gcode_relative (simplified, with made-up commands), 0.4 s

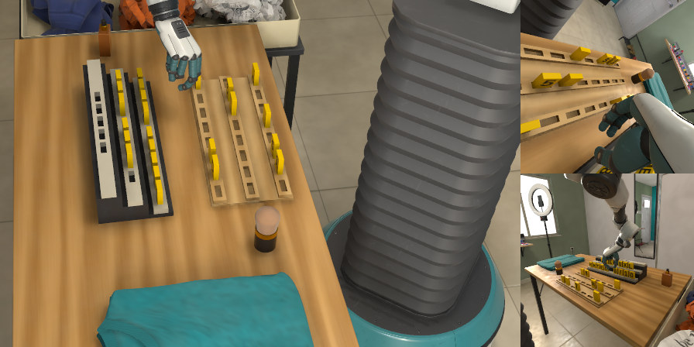R 291 -544 102, 25 -6 -97, 24 97 0, 21, tips 14 29 124, 24 65 125, 6 65 126, -10 41 66, -21 39 59. Base. Camera 1541 267 1322, -64 -30 -71, -48 87 6

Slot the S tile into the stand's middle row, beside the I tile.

G91 G1 X-73.2 Y-8.7 Z-14.5 A0.6 B4.6 C39.6 S21.0
